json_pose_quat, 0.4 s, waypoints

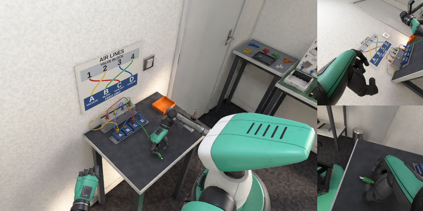R 359 -195 32, -32 17 -93, 47 88 0, 22, tips 17 21 107, 17 73 108, 7 43 74, -10 40 66, -21 39 60. L 513 162 181, 55 -61 -57, -3 67 -74, 22, tips 17 -21 107, 17 -73 107, 6 -44 74, -10 -41 66, -21 -39 60. Base. Camera 120 540 1076, 27 -69 -68, -88 -46 11
{"right": {"position": [0.359, -0.195, 0.032], "rotation": [0.181, -0.240, -0.953, -0.045], "gripper": 0.022, "thumb": [0.017, 0.021, 0.107], "index": [0.017, 0.073, 0.108], "middle": [0.007, 0.043, 0.074], "ring": [-0.010, 0.040, 0.066], "little": [-0.021, 0.039, 0.060]}, "left": {"position": [0.513, 0.162, 0.181], "rotation": [0.257, -0.131, 0.877, -0.385], "gripper": 0.022, "thumb": [0.017, -0.021, 0.107], "index": [0.017, -0.073, 0.107], "middle": [0.006, -0.044, 0.074], "ring": [-0.010, -0.041, 0.066], "little": [-0.021, -0.039, 0.060]}, "base": [0.000, 0.000, 0.000]}

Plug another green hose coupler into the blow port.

{"right": {"position": [0.360, -0.196, 0.017], "rotation": [0.184, -0.244, -0.951, -0.046], "gripper": 0.016, "thumb": [0.018, 0.026, 0.107], "index": [0.018, 0.068, 0.108], "middle": [0.007, 0.044, 0.074], "little": [-0.021, 0.039, 0.059]}, "left": {"index": [0.017, -0.073, 0.108]}}
